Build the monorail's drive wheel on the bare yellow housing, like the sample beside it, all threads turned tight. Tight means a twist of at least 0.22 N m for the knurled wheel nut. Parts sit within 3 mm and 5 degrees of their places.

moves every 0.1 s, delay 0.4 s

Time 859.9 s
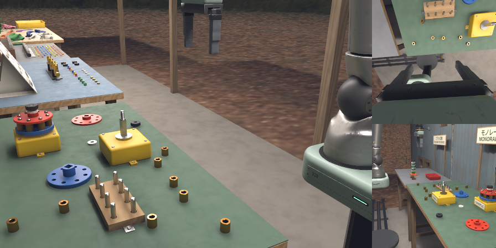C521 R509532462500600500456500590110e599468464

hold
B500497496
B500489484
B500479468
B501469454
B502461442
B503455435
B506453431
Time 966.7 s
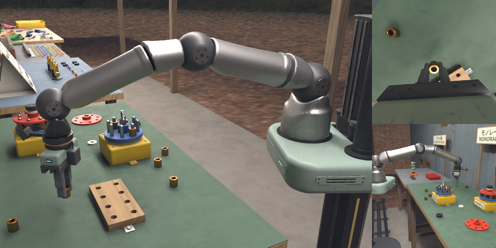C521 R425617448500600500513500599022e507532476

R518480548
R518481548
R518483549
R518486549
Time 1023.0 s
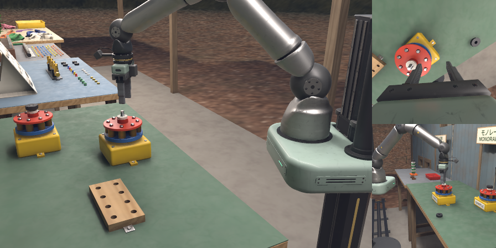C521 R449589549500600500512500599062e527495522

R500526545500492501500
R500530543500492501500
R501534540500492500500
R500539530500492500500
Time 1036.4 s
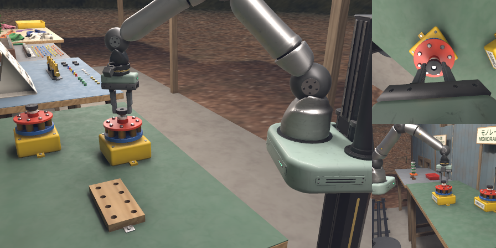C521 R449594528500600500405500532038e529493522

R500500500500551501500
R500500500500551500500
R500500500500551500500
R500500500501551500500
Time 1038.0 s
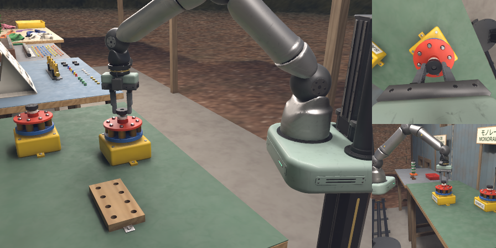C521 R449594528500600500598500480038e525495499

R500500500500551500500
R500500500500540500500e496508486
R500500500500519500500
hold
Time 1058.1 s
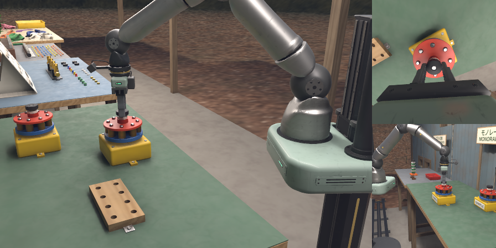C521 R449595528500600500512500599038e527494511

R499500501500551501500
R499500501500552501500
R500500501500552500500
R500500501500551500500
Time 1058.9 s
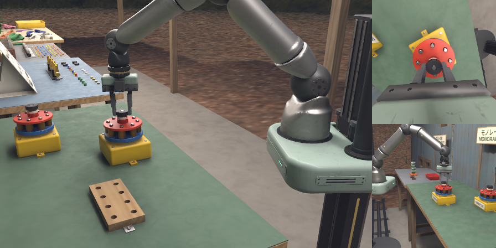C521 R449595528500600500600500499038e525496499

R500500501501544500500
R500500501500536500500
R500500501500528500500
R500500500501522500500
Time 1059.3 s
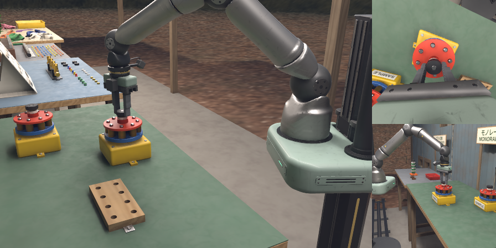C521 R449595528500600500564500423038e523499492

R500500500501513500500
hold
R500500500500502500500
hold
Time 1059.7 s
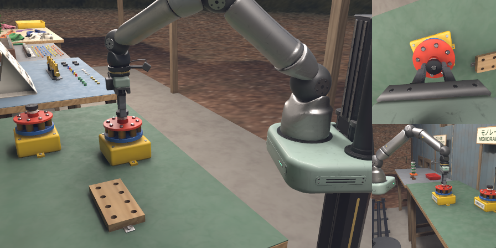C521 R449595528500600500525500403038e522500489

R500500500500502500522
hold
hold
hold
R500498500
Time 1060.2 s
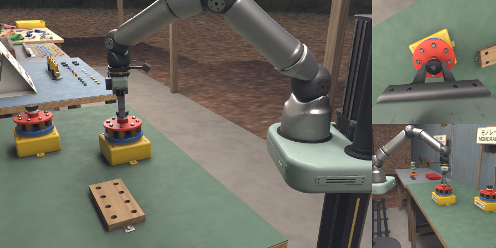C521 R449595528500600500514500401040e522501488

R501485500
R502469500
R505458499
R510455498
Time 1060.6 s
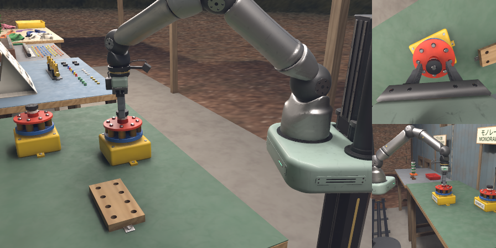C521 R449595528500600500513500401059e522501488

R519456497
R528460495
R536468494
R541478494
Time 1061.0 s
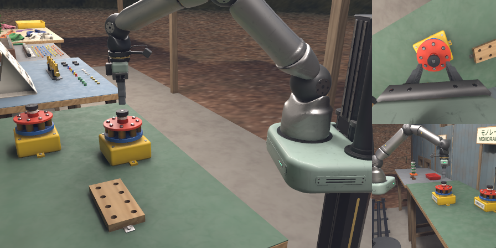C521 R451578528500600500513500401059e529494488

R537488494
R528495495
R515499497
hold
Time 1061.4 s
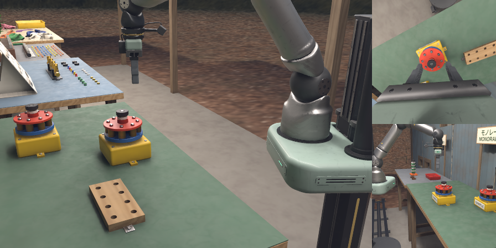C521 R466564525500600500513500401059e545482487

hold
hold
hold
hold
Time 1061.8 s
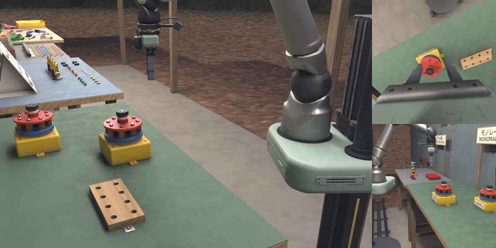C521 R474563524500600500513500401059e553477488

hold
hold
hold
hold
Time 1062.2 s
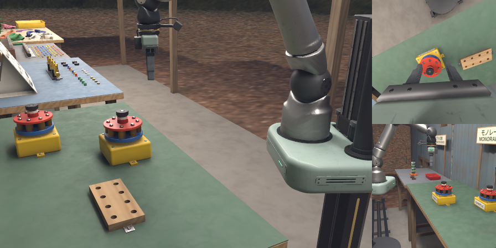C521 R474563524500600500513500401059e552477488

hold
hold
hold
hold
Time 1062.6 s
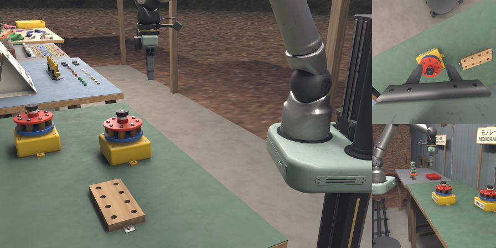C521 R474563524500600500513500401059e552478488

done
